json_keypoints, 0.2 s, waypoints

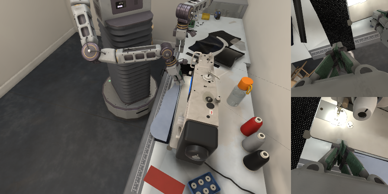R 583 119 785, 34 33 -88, 71 -70 0, 1. L 425 206 897, 3 3 -100, 70 -71 0, 0. Camera 1103 -406 1490, -56 30 -77, 47 88 0
{"right": {"points": [542.9, 79.4, 891.1, 575.6, 126.9, 785.3, 590.9, 111.9, 785.4]}, "left": {"points": [420.6, 202.4, 1017.2, 431.6, 198.5, 897.4, 417.6, 212.8, 897.3]}}

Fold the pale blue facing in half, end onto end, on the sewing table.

{"right": {"points": [549.3, 72.6, 909.5, 582.3, 118.6, 803.2, 596.6, 104.1, 803.3]}, "left": {"points": [420.9, 202.7, 1016.9, 432.0, 198.7, 897.0, 417.7, 213.2, 897.0]}}
